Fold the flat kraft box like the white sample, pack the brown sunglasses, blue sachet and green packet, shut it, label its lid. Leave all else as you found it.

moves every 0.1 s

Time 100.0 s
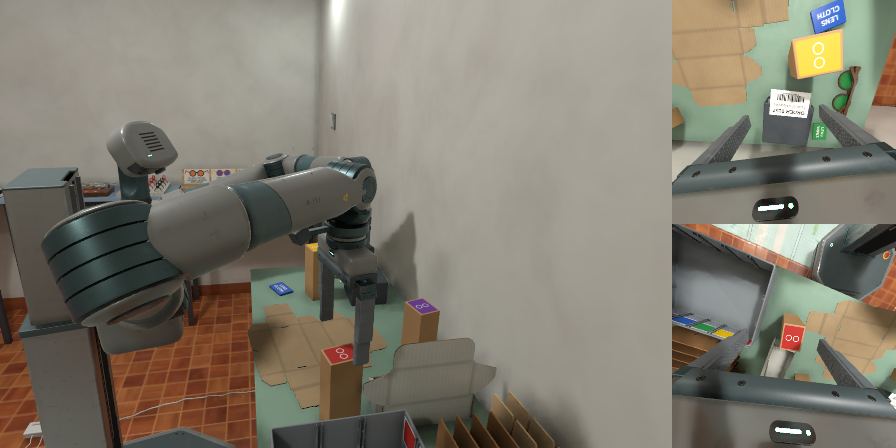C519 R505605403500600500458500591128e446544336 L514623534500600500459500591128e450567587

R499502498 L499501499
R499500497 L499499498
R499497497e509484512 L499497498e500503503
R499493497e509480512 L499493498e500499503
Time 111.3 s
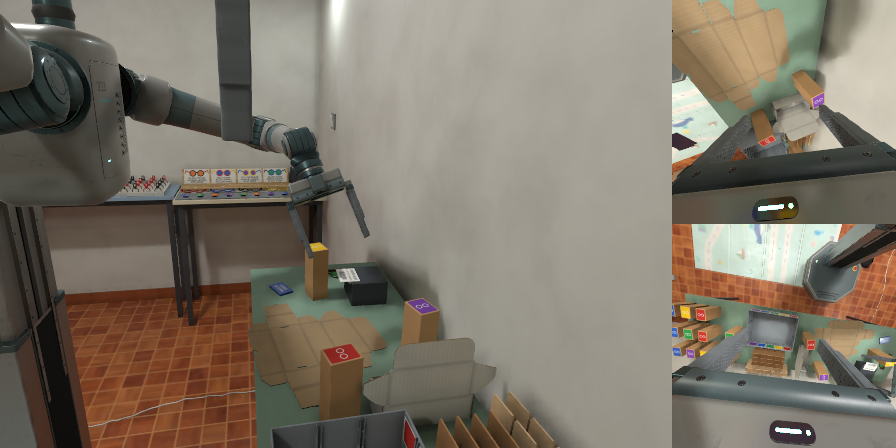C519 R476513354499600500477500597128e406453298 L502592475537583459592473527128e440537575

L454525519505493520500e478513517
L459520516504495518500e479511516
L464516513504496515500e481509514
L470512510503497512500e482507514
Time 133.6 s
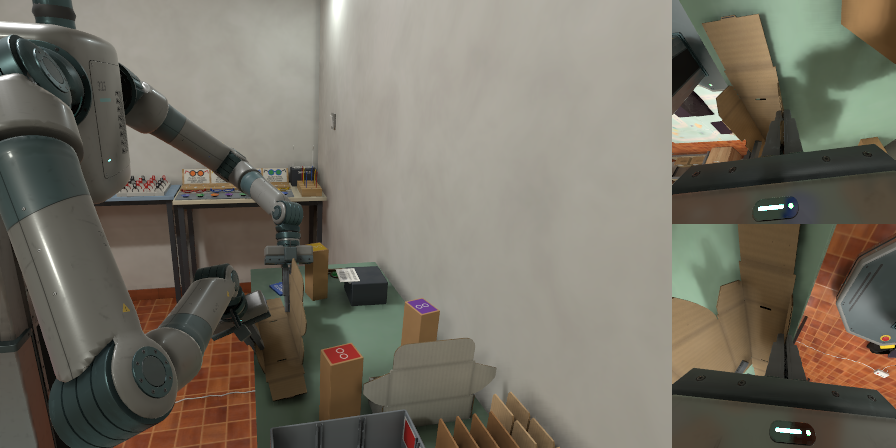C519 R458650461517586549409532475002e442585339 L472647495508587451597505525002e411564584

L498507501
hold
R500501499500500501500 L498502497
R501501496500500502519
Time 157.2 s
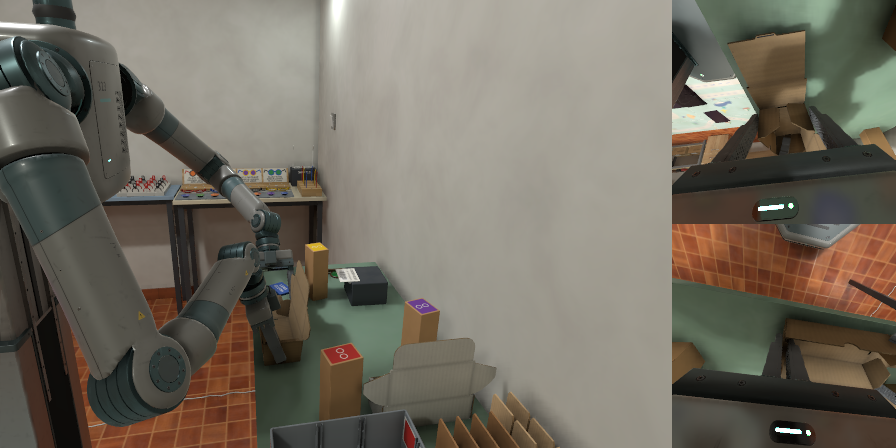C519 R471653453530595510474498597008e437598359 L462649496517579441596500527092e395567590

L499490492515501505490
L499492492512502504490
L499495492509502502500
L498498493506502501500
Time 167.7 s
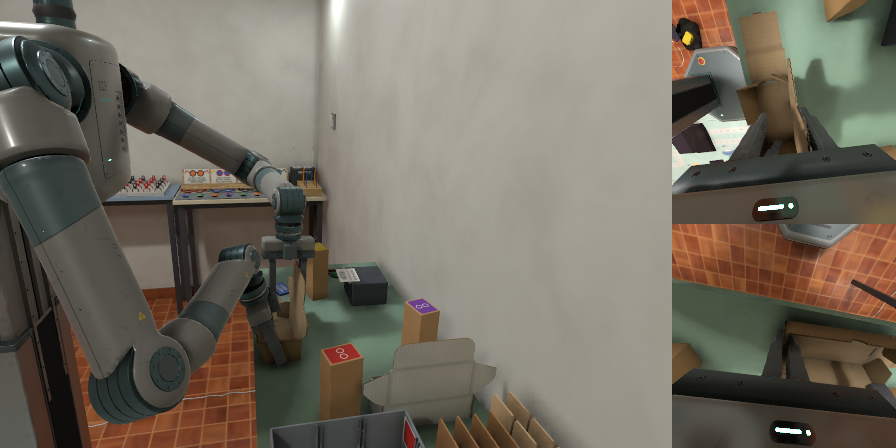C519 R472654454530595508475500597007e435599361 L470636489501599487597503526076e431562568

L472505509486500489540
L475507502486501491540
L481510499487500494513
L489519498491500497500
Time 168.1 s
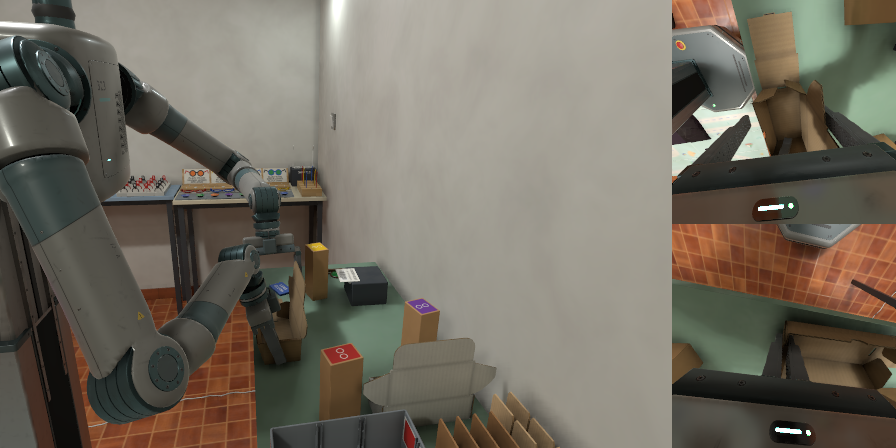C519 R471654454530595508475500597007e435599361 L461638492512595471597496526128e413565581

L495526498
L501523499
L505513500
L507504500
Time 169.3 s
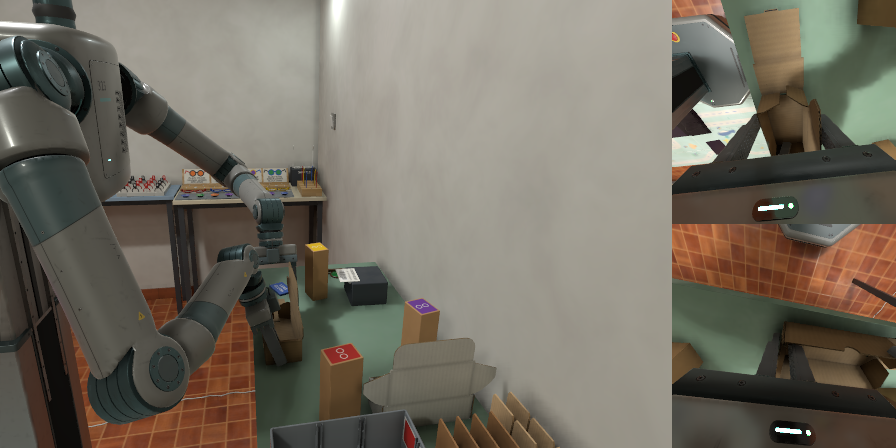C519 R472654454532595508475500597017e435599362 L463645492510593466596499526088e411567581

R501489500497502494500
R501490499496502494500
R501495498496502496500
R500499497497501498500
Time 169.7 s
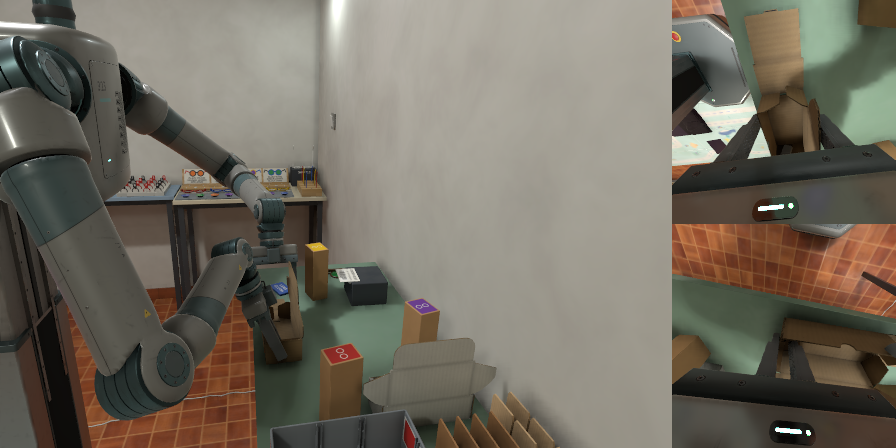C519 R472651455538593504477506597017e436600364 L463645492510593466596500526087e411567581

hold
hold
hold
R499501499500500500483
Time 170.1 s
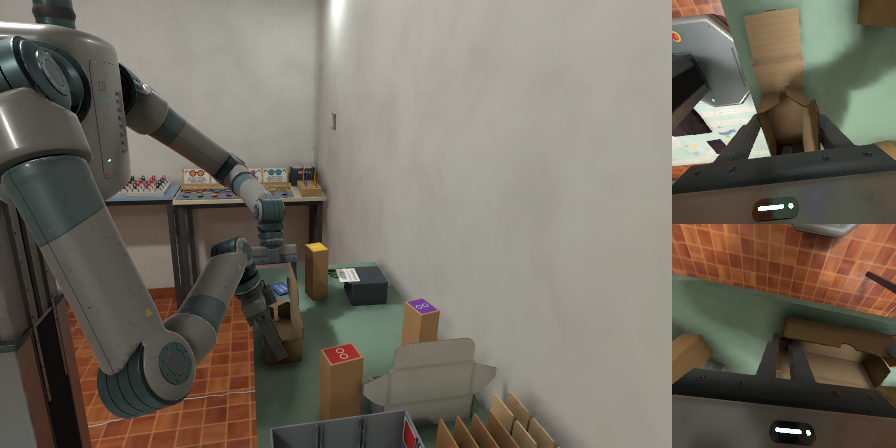C519 R472651454538592502477507597017e436600365 L463645492510593466596500526087e411567581

hold
L498501498
hold
hold
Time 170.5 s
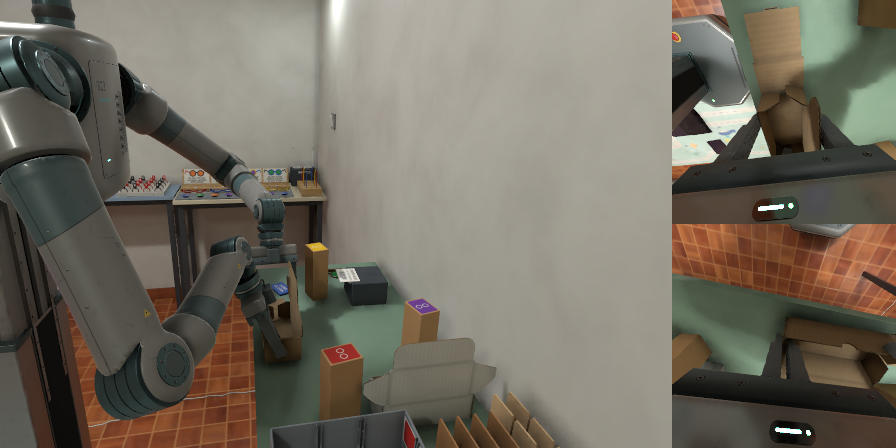C519 R472650455538593504476505597008e436599364 L463645492510593466596500526087e411567581

R501504498499500500500
R501503498500500500500
R500503498502499501500
R500502498502499501500
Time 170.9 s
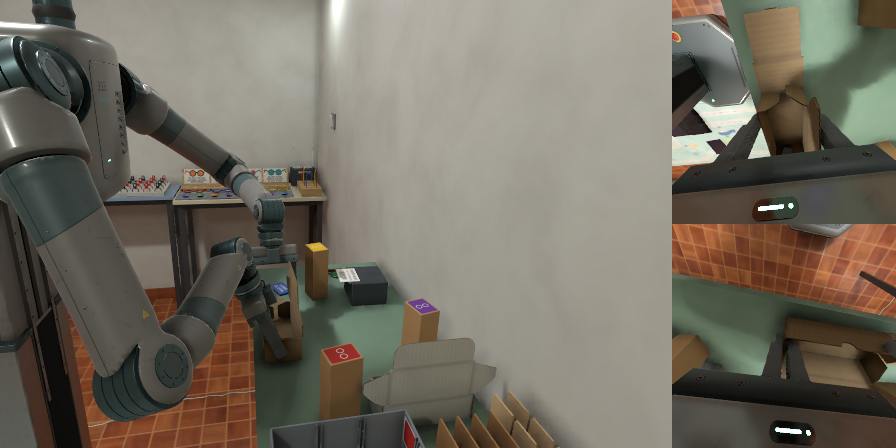C519 R472650455537593506476503597007e436599363 L463645492510593466596500527087e411567581

R500502498502499501500
R500501498
hold
hold
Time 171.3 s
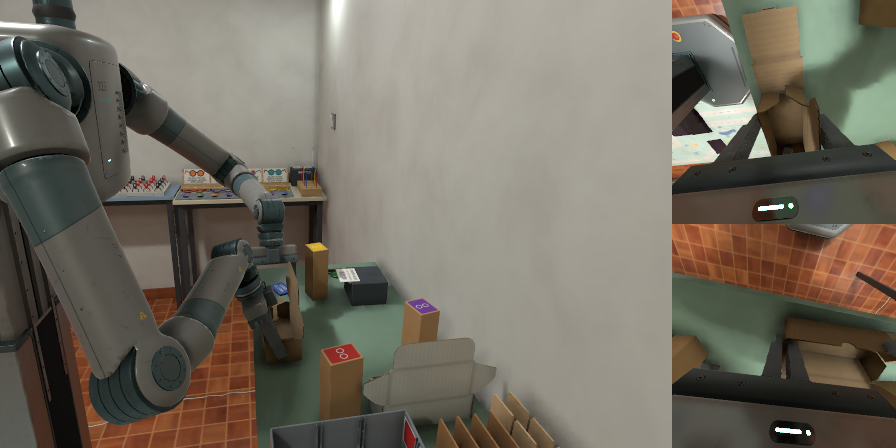C519 R472651455536593508475501597007e436599361 L463646492509593465596500526086e411567581

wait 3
R500502498
hold
hold
L501501499
R499503498 L503498499502501500500
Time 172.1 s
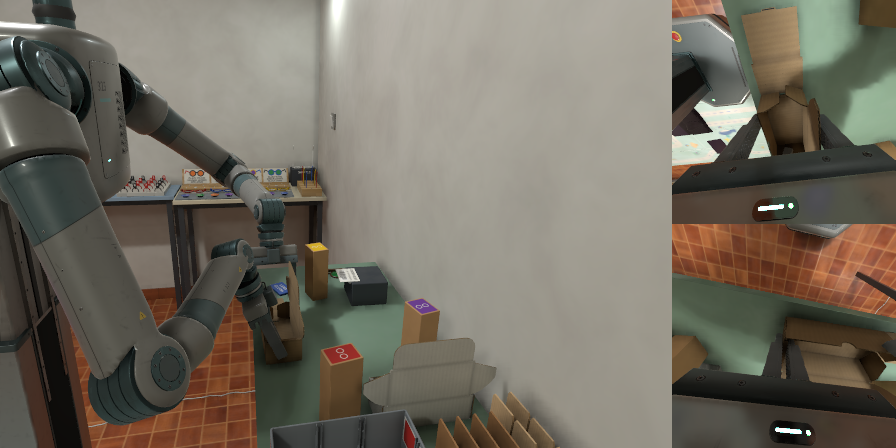C519 R472651454536593508475501597007e436599361 L463646492509593466596500526086e411567581

L504487496507501503500
R499504498 L507476492514501507494
L516475483517501512500
L526481473516501515460
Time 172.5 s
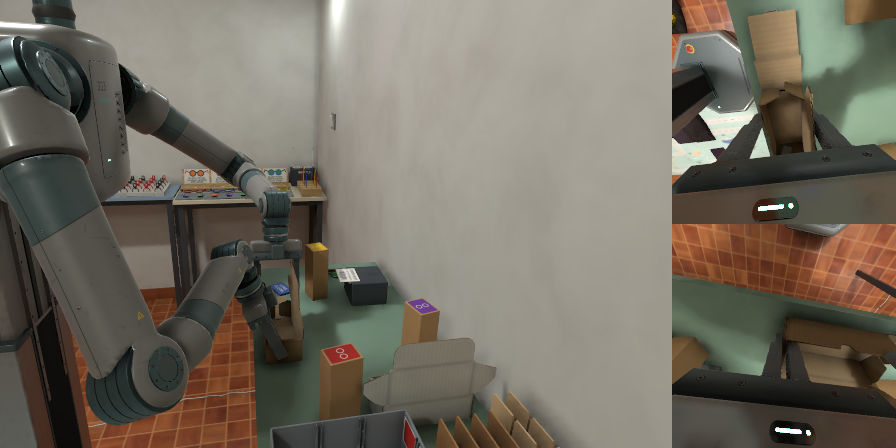C519 R472651454537593509476500597008e435599360 L465640491503597477597503525083e422565575

L533489461514501518500
L532497451512502519470
L529501443509502517500e551493428
L523504438504502513500e537497433
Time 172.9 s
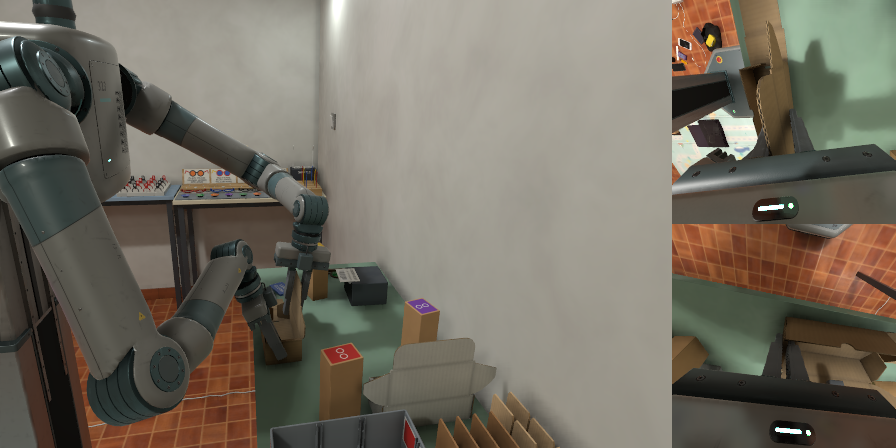C519 R472651454537593508475501597007e436599361 L476638476481598492595520525022e445562548

R500505499 L517506441e523500446
R500506499 L512510449500500503500
R499509499 L506516467
R499512499 L503521483
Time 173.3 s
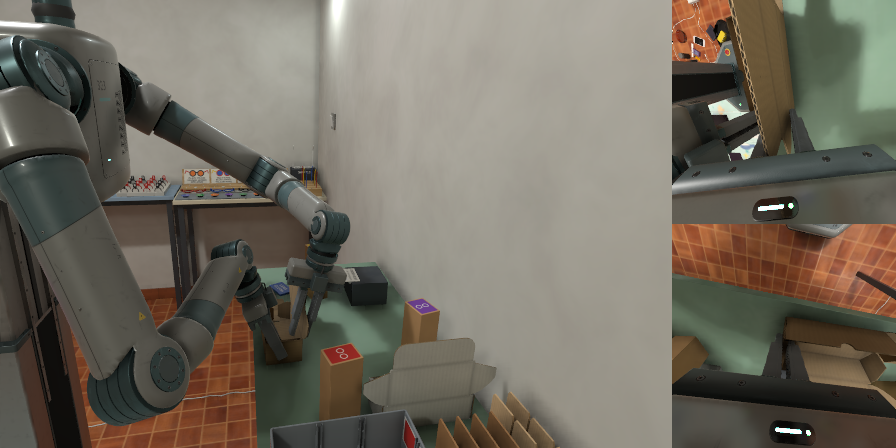C519 R472651454536593508475501597007e436599361 L481640458474596494593526525022e452562528

R499514499 L500522494
R499516499 L499521498
L498520499
hold
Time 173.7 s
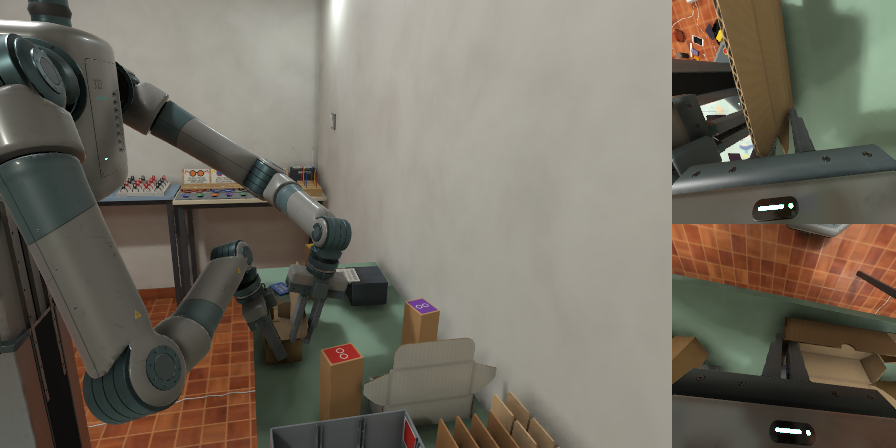C519 R472651454537593509475501597008e435598361 L482642456474596494593526525023e452563524

hold
hold
hold
hold
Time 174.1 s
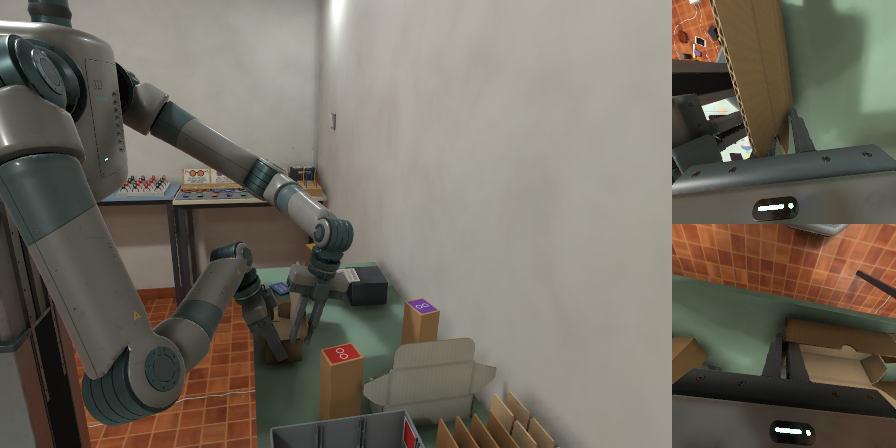C519 R472652454537592509475501597008e435599361 L482642456473596494593528524023e452563524

hold
hold
hold
hold
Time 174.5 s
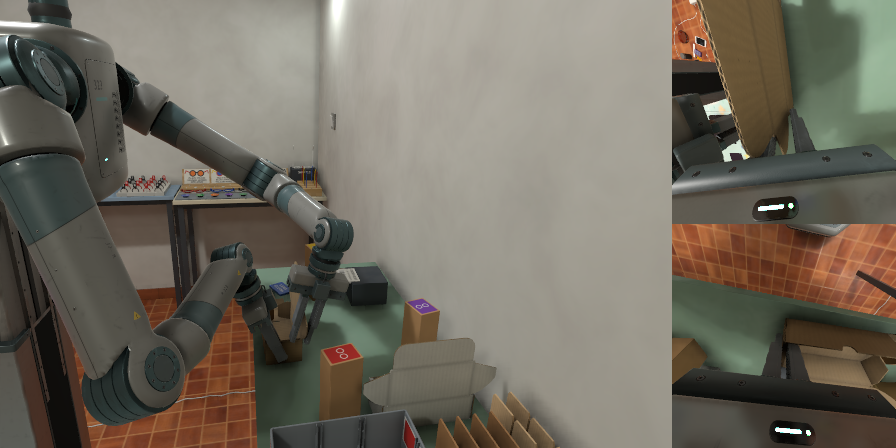C519 R472652454537593509475501597008e435599361 L482642456473596494593528524023e452563524

L497519500500499497500
hold
L498518500500499497505
R499507499 L498512500
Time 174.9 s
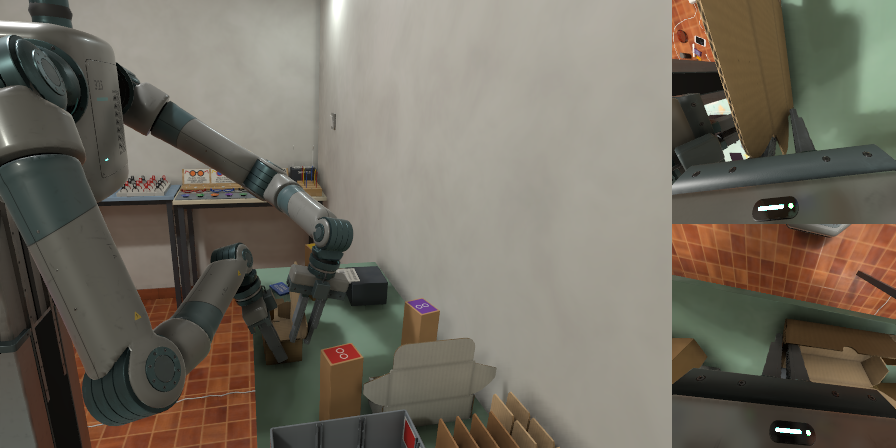C519 R472653454537593509475501597007e435599361 L482642456473596494593527524026e452563524

R499504499 L496503499
R499501498501499501500 L495494501
R500499498 L495487504
L493483516500500497500
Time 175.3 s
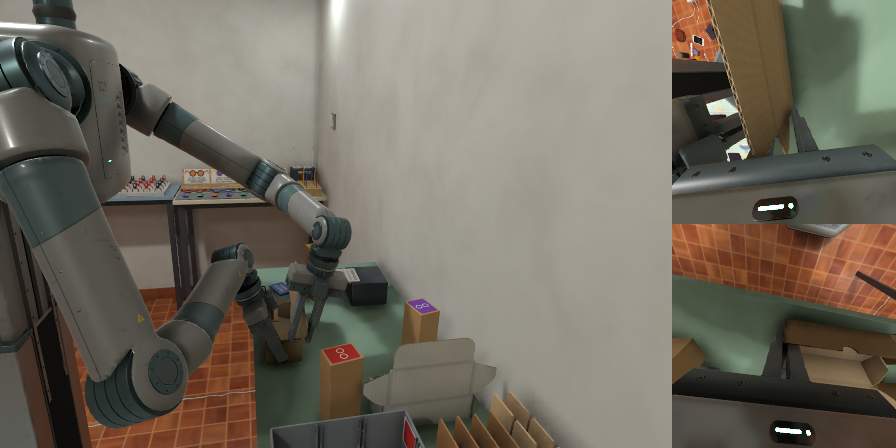C519 R472653454536593510474500597007e435599360 L481641457475597494593526525028e452563527

L491484530501500496500
L486491544502500494500
L484496553502500491500e475493569
L482499557499499488500
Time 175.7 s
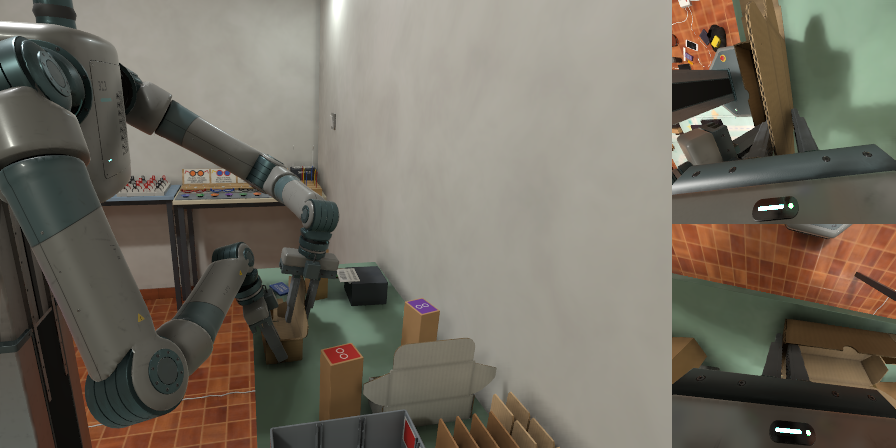C519 R472652454536593509474500597007e435599360 L478637470482598495595519525028e448561542

L480499556495499485518
L477501549490499485500
L473502539487499486540
L472505527484499488540
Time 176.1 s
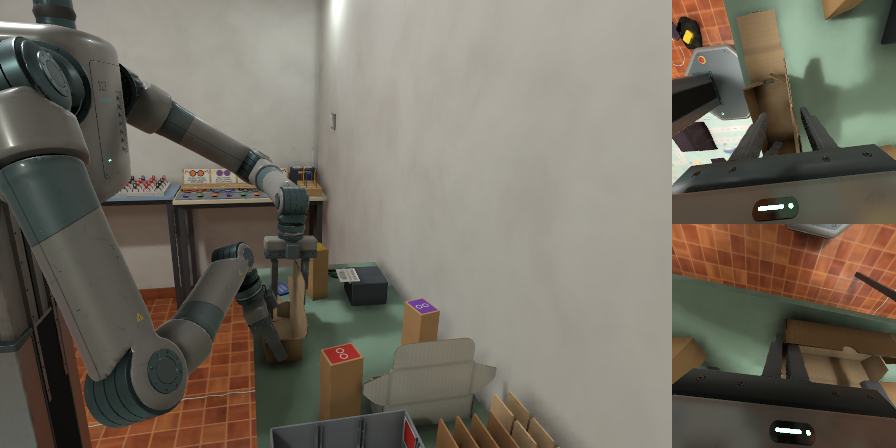C519 R472652454536593509474500597007e435599360 L471636489499599485597504526076e432561569

L473507518482500490538
L479511512482500492500
L485514508483500494500
L491516506485500495500
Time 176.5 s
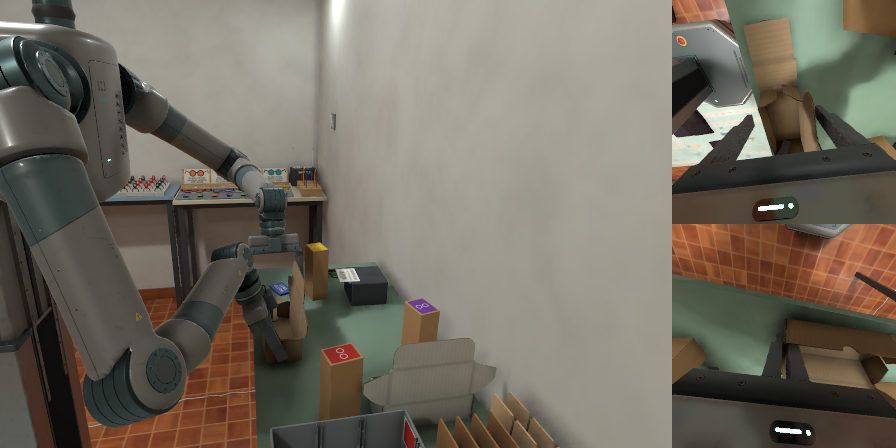C519 R472652454536593509474500597007e435599360 L463639495510593465597500526114e411563584

L495518505487500497500
L497514503491500498500
hold
R499501499 L499503498
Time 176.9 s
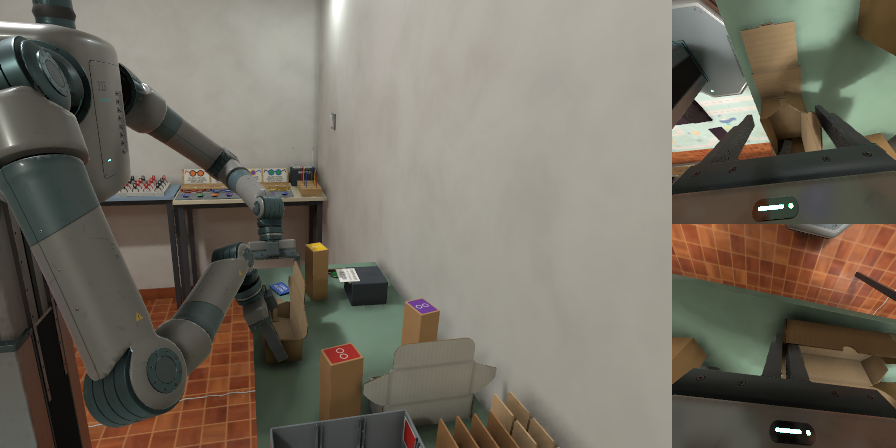C519 R472652454536593509474500597007e435599360 L462644497512588454597500526114e403563588

hold
hold
L495509507499499500500
L493518515498499500496
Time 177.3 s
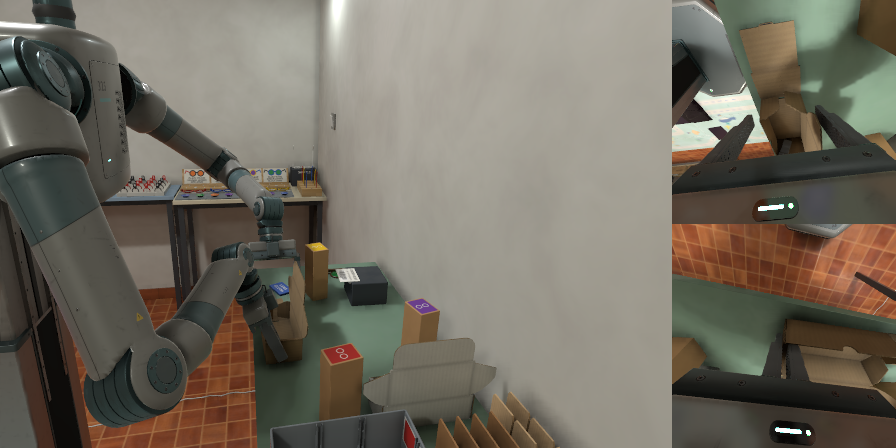C519 R472652454536593509474500597007e435599360 L462644497513587453597500526114e402564589

L491524520
L492523517499500499483
L494517511
L496512506501500500474
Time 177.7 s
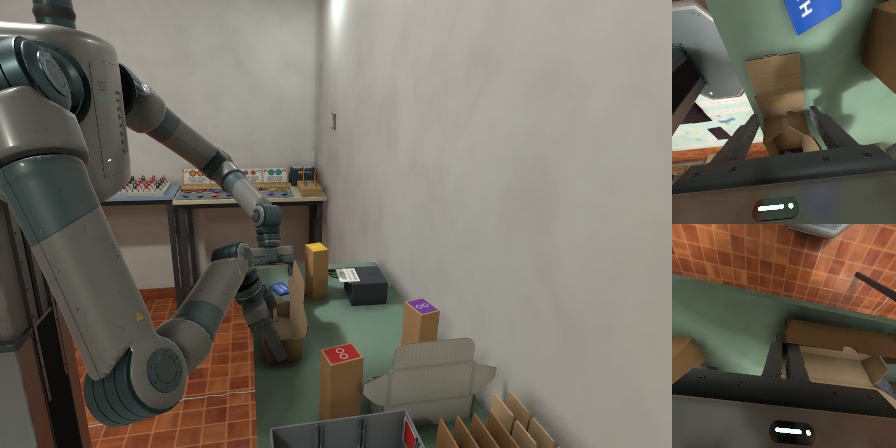C519 R472652454536593509474500597007e435599360 L460652504514586452596500526094e397564591

hold
L499503498501500500484
L500501495500500500500
L500500493500500500489
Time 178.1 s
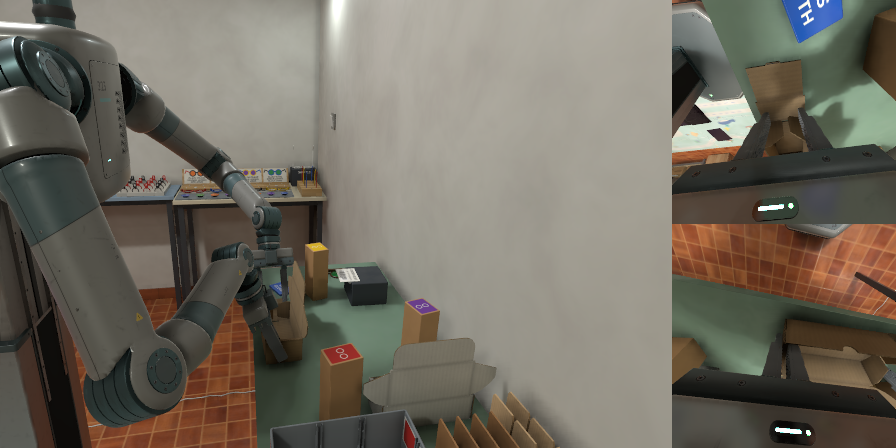C519 R472652454536593509474500597007e435599360 L460653504514587452596500527052e397564591

L501500491
L501500490500500500489
L501501489
L501501489500500500494
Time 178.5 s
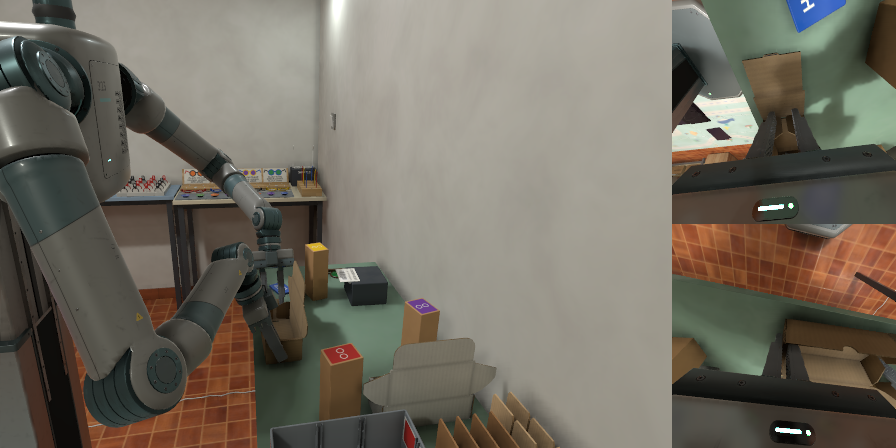C519 R472652454536593509474500597007e435599360 L461653502514587452596500527030e398565589

L501501488
L501500488500500500504
L501500488
L502500488500500500511
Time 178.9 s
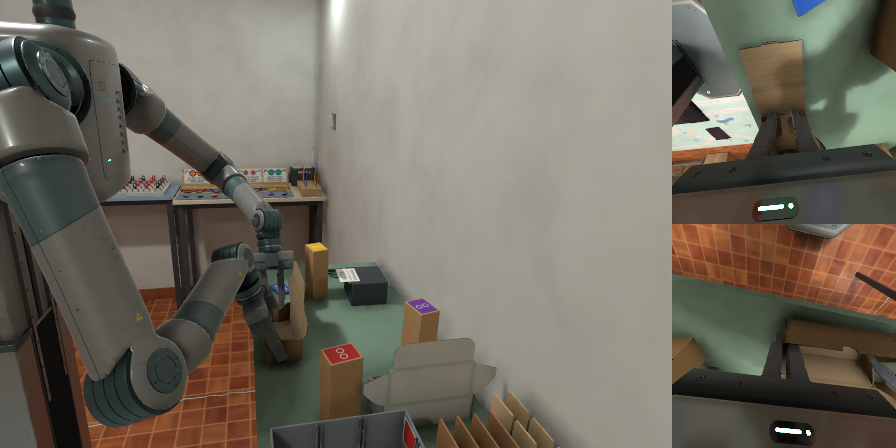C519 R472652454536593509474500597007e435599360 L462653499514587452596500527029e399567588

L501501487e504497500
L502501488500501500510e504497501
L501500489
L500500492
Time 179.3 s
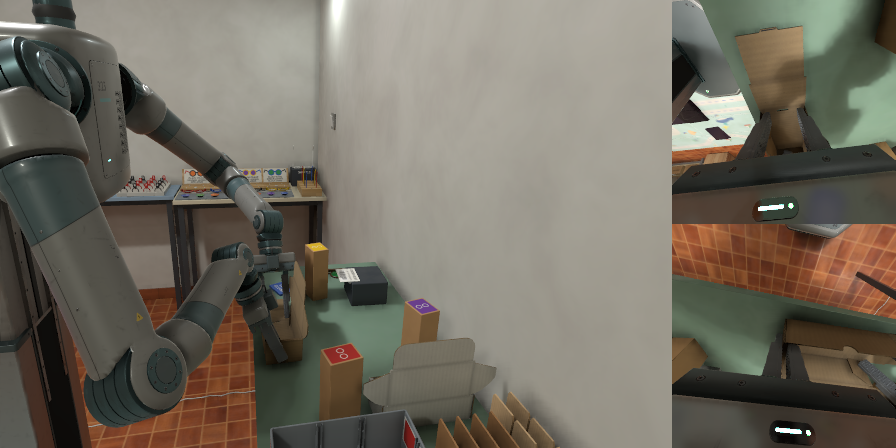C519 R472652454536593509475501597007e435599360 L463653496514587452596500527048e402567586

L499500494
L498501496500500500486
L497501500
L496501506500500500486
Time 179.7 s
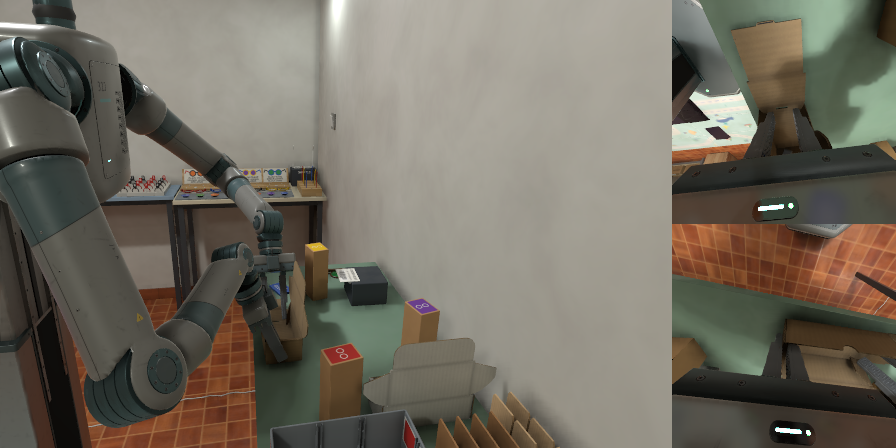C519 R472652454536593509474500597007e435599360 L463653495514587452596500527034e402568586

L494501513
L491499520500498501490
L486491528497487504500
L482482534493474507487
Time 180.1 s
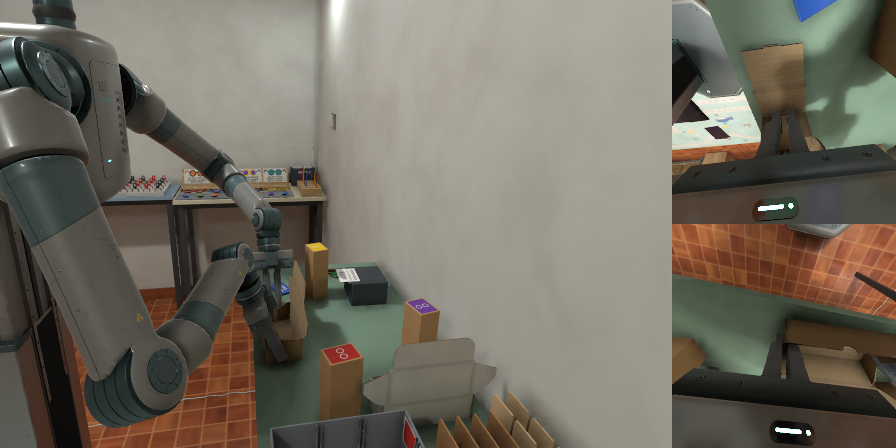C519 R472652454536593509474500597007e435599360 L461652502515586452595501531013e398565590

L481478535490465509500
L481479533489461510500
L484485529489461511500
L487490526489461512500
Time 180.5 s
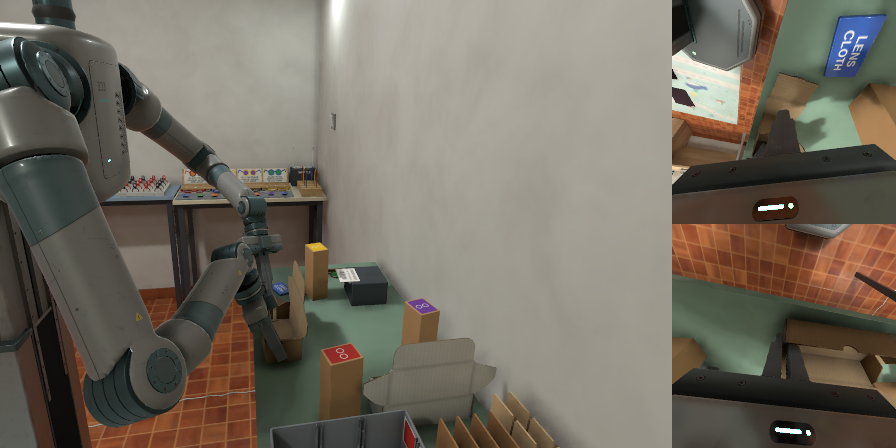C519 R472652454536593509474500597007e435599360 L455645514527583451572517568000e380559599

L490494523489461513500
L491496522488461513500
L490498521488461513500
L490499521488462513500
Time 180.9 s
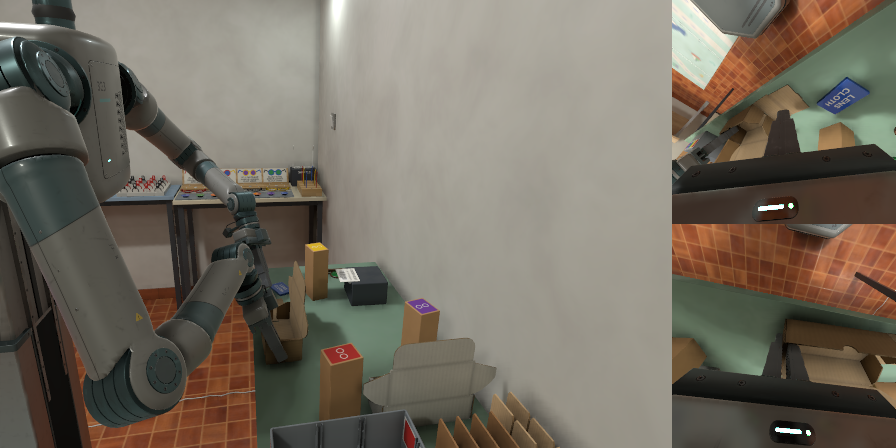C519 R472652454536593509474500597007e435599360 L452643524537581454530536588000e367557601

L491500518490468511500
L494499513493475508500
L496500506496485505500
hold
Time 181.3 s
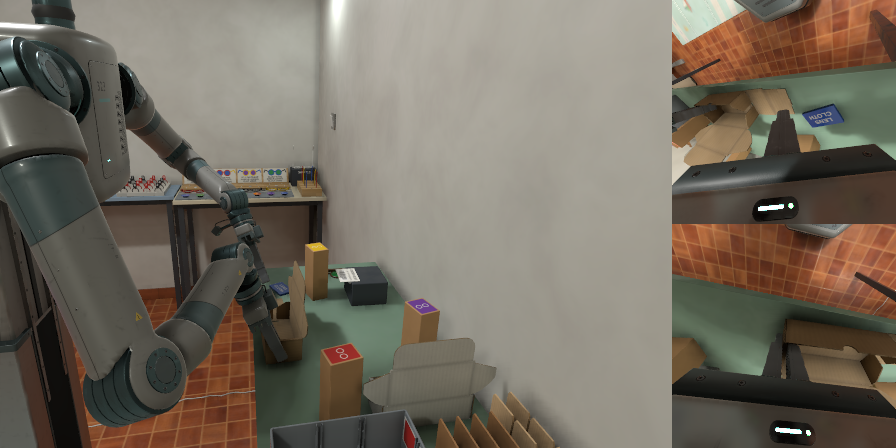C519 R472652454536593509474500597007e435599360 L450642530542581460495546588000e360556602

hold
hold
R500501498503500501500 L498510502
R500501498506500501500 L497519507
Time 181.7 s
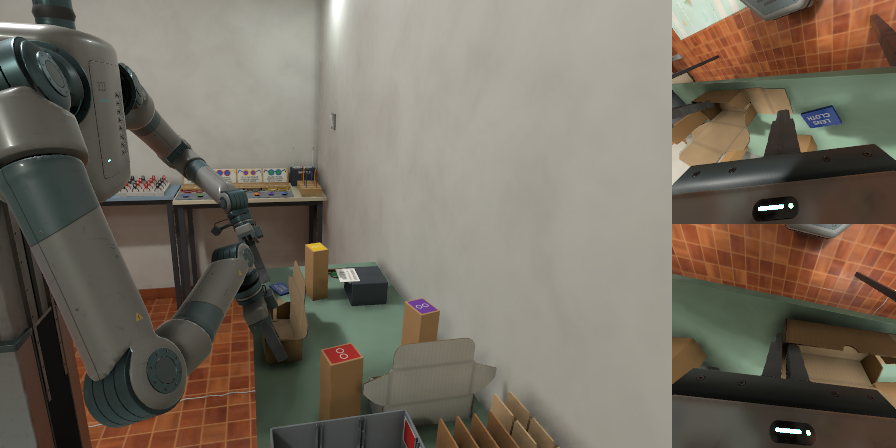C519 R472652454536593510474500597007e435599360 L451643530542581460493547588000e360556602

R500501497508500502500 L497527506
R500501497508500502500e501498499 L498527500
R499501498506500502500 L500521493
L501513488
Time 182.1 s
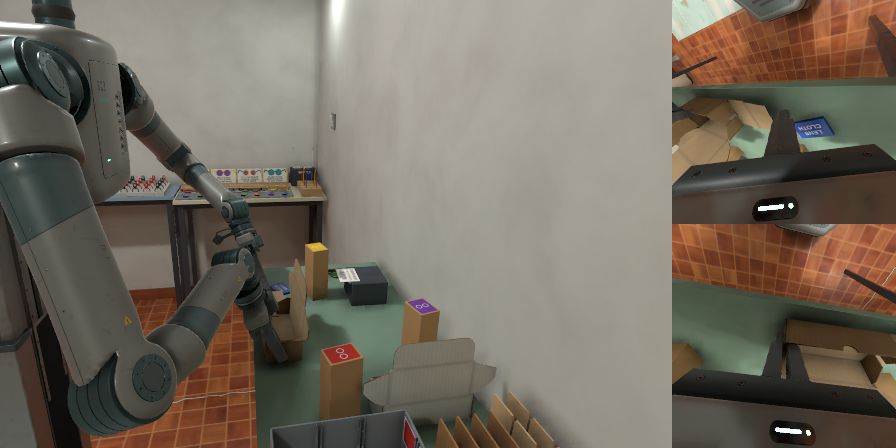C519 R472652454534592518474491596007e434597354 L451652532542581460493547588000e360559600

L502506484
L503501482
L506495482
R500501499499500499500 L508489485
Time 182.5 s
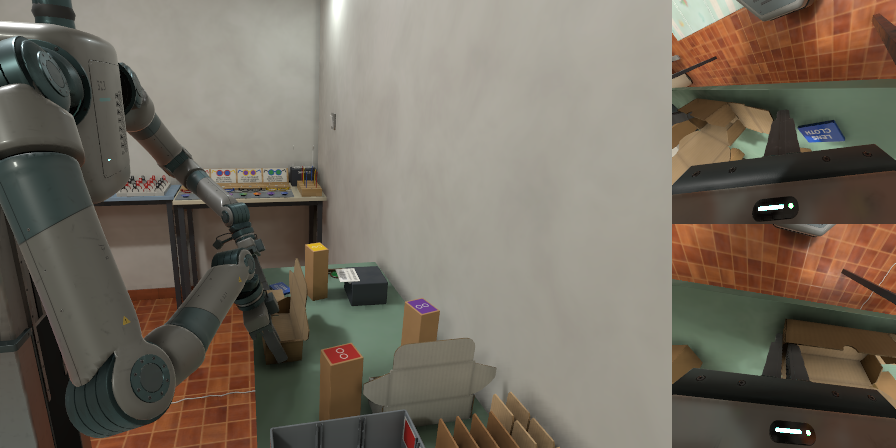C519 R472652454533592519474490596007e434597354 L452653528542582460493547588000e361563598

R500501499497500499500 L508481485
R498500501496500498500 L507475482
R498500502495499498500 L506472478e509491506
R498501501494499498500 L505472475
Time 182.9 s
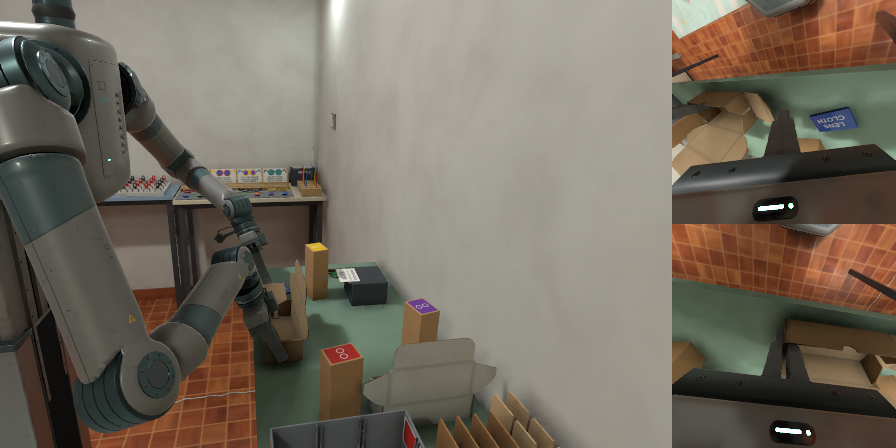C519 R472652454535593513475495597007e434598357 L455645523542582460493547588000e364564597

L503475472
L501480471
L502486470
L504490470
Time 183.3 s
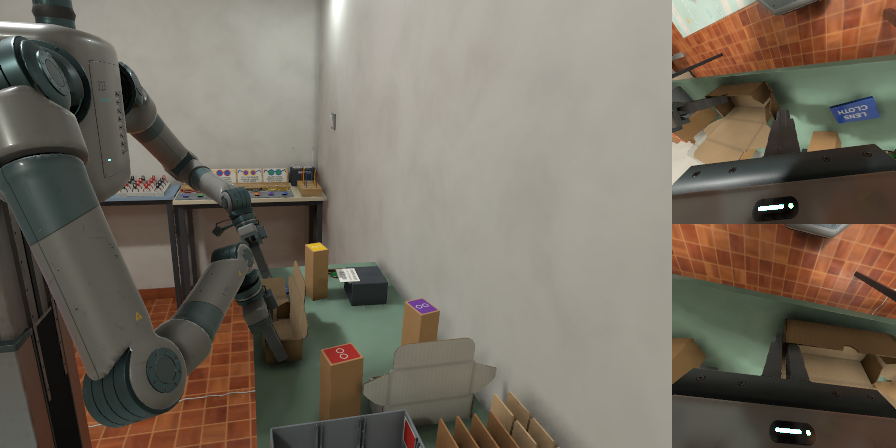C519 R472652454536593510474500597007e435598359 L456637515542582460493547588000e368567595

L506495470
L506498471501500500500
L505502471505499502500
L505504473509497503520
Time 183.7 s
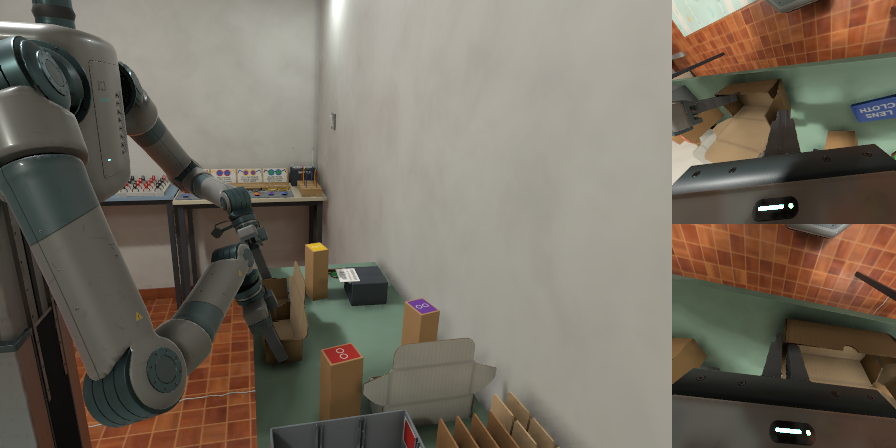C519 R472652454536593510474500597007e435598360 L458636505542582462493545589000e373574589

L504505479515495505500
L503506487519493506529
L503506493522492508500
R499501499 L504506496522492510507
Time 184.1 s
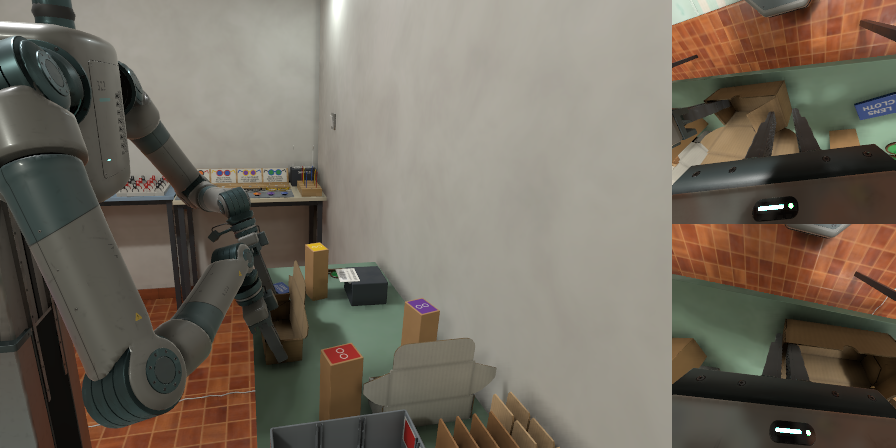C519 R472652454536593510474500597007e435598359 L460637500538591482484526595032e385585576

L503506497521492510500
L502507496520492508510
L501510495514495504500
L500513494508497502500e506501495
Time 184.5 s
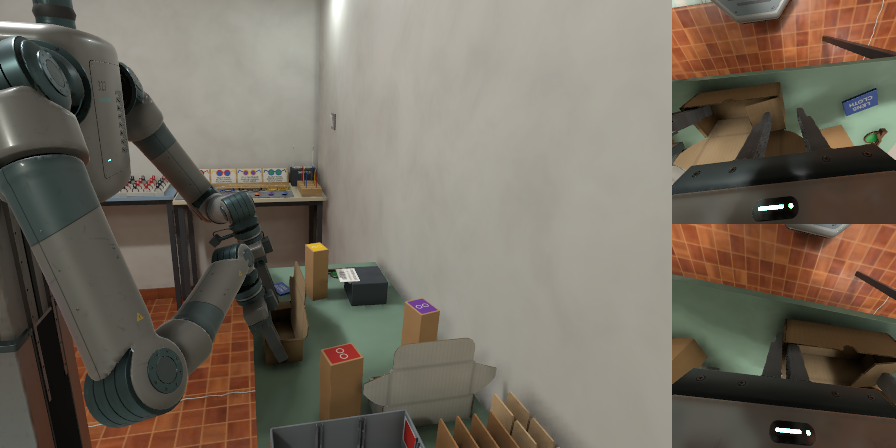C519 R472652454536593509475500597007e435599360 L461639499530595506474502597048e398591562

L501515494
L501517493
L501517493
L500517494500500500492
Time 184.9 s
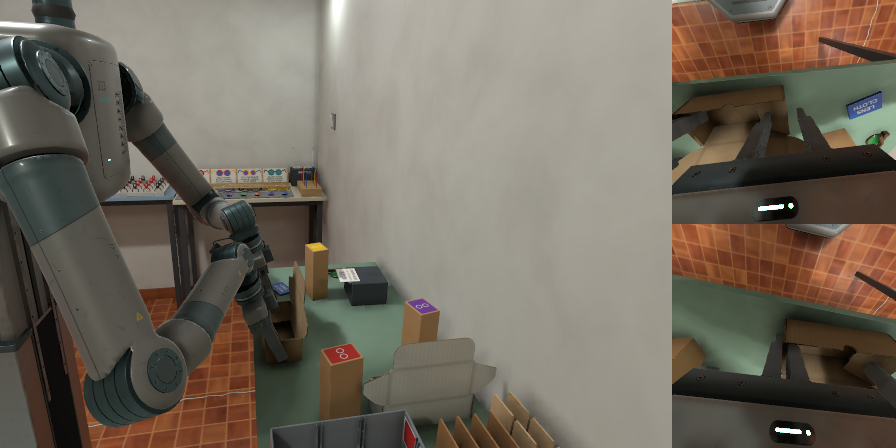C519 R472652454536593509474500597007e435599360 L461644497530595509473499596048e399593559

L500516496
L499515498501500500486
L499513500503499501500
L498512502507498502491
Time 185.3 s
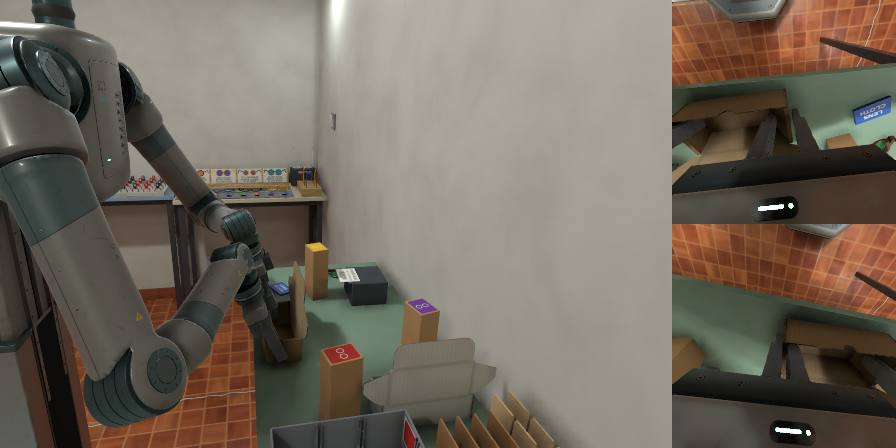C519 R472652454536593510474500597007e435599360 L461649496530595510473499596030e398594558

L498508503509497503500
L498506504509497503500
hold
L498505503504499501490
